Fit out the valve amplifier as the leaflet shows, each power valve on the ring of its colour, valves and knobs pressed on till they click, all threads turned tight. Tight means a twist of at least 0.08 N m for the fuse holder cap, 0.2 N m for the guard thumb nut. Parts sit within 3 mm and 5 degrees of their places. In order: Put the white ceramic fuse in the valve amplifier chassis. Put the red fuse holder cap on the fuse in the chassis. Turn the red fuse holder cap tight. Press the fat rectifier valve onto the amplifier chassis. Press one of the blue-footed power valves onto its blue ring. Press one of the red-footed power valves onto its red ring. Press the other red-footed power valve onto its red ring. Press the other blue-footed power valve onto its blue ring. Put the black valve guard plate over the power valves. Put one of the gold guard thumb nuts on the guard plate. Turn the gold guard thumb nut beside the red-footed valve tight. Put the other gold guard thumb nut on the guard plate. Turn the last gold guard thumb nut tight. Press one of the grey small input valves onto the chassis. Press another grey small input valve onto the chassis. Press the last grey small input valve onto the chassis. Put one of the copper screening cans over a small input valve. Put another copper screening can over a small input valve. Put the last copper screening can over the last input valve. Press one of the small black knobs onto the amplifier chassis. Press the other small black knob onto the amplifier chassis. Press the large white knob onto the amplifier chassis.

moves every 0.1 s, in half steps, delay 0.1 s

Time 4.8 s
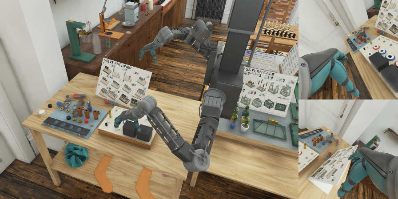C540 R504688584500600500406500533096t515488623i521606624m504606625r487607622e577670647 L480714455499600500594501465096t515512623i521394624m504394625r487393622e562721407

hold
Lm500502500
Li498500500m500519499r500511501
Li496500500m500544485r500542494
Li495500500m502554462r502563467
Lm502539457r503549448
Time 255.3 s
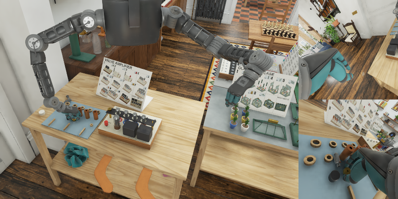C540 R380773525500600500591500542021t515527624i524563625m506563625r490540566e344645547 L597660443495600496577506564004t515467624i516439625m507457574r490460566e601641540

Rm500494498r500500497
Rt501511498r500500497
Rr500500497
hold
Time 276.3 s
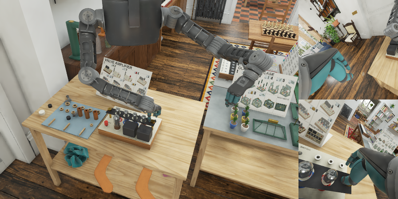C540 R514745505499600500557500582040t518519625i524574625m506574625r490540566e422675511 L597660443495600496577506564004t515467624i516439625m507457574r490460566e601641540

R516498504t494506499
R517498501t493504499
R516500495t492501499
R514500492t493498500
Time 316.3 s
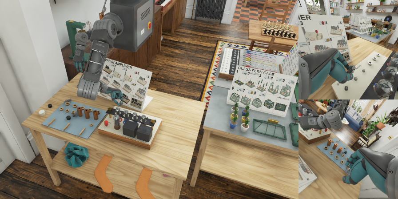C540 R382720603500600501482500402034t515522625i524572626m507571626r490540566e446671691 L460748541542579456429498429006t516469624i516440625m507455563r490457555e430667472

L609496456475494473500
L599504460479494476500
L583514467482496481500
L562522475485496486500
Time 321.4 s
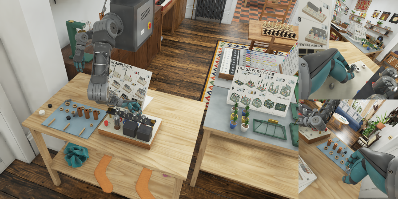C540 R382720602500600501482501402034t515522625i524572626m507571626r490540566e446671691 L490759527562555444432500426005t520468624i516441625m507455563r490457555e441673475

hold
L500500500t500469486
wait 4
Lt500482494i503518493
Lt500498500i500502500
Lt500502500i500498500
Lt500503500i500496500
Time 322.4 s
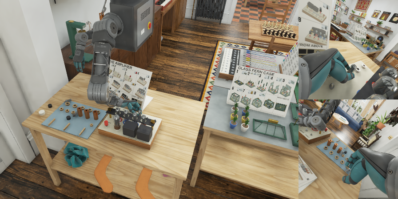C540 R382720603500600501482501402034t515522625i524572626m507571626r490540566e446671691 L489758527562555444433500426007t520470624i515440626m507455563r490457555e441673474

Lt499505500i500494500m500500502r500501502
Lt496505500i499494500m500500504r500502506
Lt496502500m500501504r500503507
Li500499500m499501507r500502506
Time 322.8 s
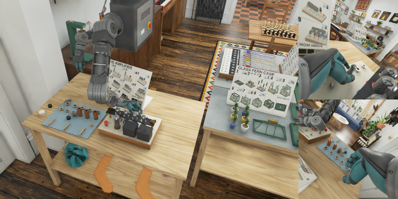C540 R382720603500600501482501402034t515522625i524572626m507571626r490540566e446671691 L489759527562555444433500426016t518475624i515433626m507456566r490458560e441673474

Lt498499500r500501504
Lm500499504r500500503
Lm500500502
Lm500500502
Lm500500502
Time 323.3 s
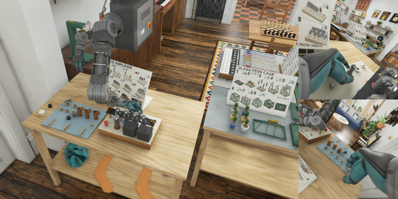C540 R382720603500600501482501402034t515522625i524572626m507571626r490540566e446671691 L490759527562555444433500426015t515474624i515432626m506457573r490460566e441673474

L500496500
L500490500
L500476500
L500454500
L500426500
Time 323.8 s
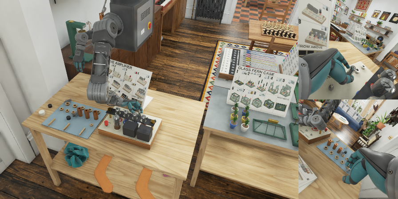C540 R382720603500600501482501402034t515522625i524572626m507571626r490540566e446671691 L490756528562555444433500426015t515474624i515432626m507456574r490460566e441672473

L500402500
L500388500
L500388500
L500404500
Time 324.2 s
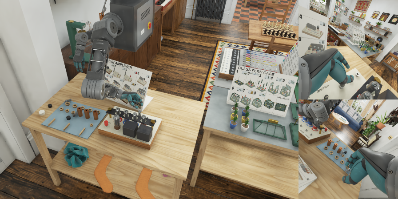C540 R382720602500600501482500402034t515522625i524572626m507571626r490540566e446671691 L490737528561555444432500426015t515474624i515432626m507456574r490460566e437662466

L501432502
L501460502
hold
L500496500
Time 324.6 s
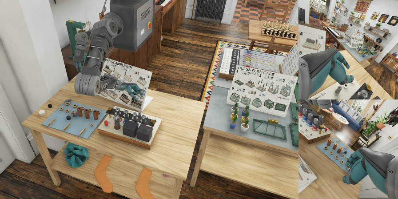C540 R382720602500600501482500402034t515522625i524572626m507571626r490540566e446671691 L490722528561555444432500426015t515474624i515432626m507456574r490460566e433653462

hold
hold
B500500498
B500500492
B500500483
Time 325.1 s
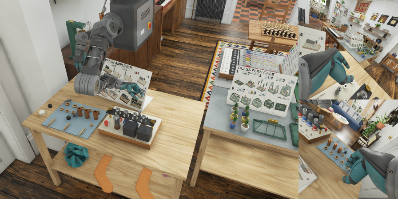C540 R382720603500600501482501402034t515522625i524572626m507571626r490540566e446671691 L490721528562555443432500426015t515474624i515432626m507456574r490460566e432653462

B500500473
B500500463
B500500454
B500500446
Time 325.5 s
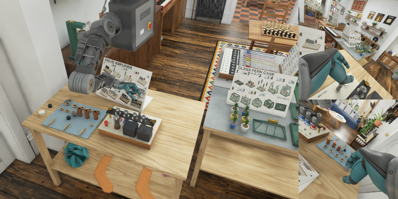C540 R384720609500600501475501403034t515522625i524572626m507571626r490540566e454671693 L485721527557555439427500431015t515474624i515432626m507456574r490460566e423653465

B500500439
B500500433
B500500427
B500500422
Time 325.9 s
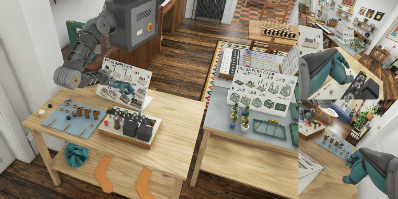C540 R389720625500600501458500409034t515522625i524572626m507571626r490540566e472671695 L475721526546555430416500445015t515474624i515432626m507456574r490460566e403653476

B500500419
B500500417
B500500416
B500500416
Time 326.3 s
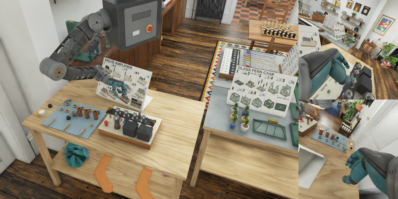C540 R400720645500600501438500421034t515522625i524572626m507571626r490540566e498671694 L461721529529555421406500466015t515474624i515432626m507456574r490460566e379653497

B500500417
B500500419
B500500423
B500500429
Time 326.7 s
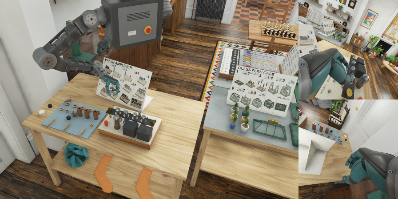C540 R416720662500600500421500438034t515522625i524572626m507571626r490540566e523671686 L447721534509555417401500490015t515474624i515432626m507456574r490460566e360653523

B500500435
B500500441
B500500448
B500500457
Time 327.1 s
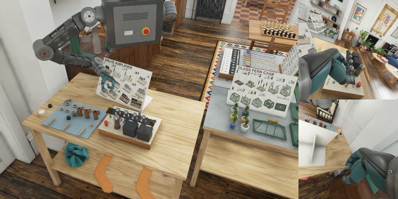C540 R432720672500600500411500455034t515522625i524572626m507571626r490540566e541671675 L437721541493555417400500509015t515474624i515432626m507456574r490460566e350653547

L499500498 B500500466
B500500476
B500500485
hold
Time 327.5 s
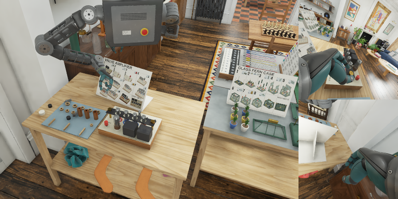C540 R441720677500600500407500464034t515522625i524572626m507571626r490540566e550671668 L433721546484555418402500519015t515474624i515432626m507456574r490460566e346653560

hold
hold
hold
L485510506500504500500t500503501i500497500
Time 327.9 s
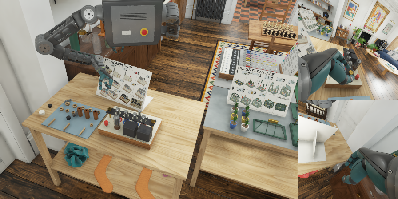C540 R442720677500600500406500465034t515522625i524572626m507571626r490540566e550671667 L432721546483555418402500520015t515474624i515432626m507456574r490460566e346653562

L467522515501510502500
L448532522501514502500t500502500
L436538526501518502500
L419546532502522499500
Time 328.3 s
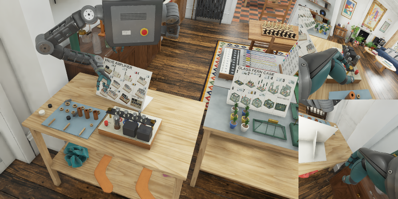C540 R442720677500600500406501465034t515522625i524572626m507571626r490540566e550671667 L426725549478555419403499526019t515477625i515430626m506456574r490460566e346654563

L409554538503526498500
L401556540503528498500
L401556540503530498500
L401558540502530499500
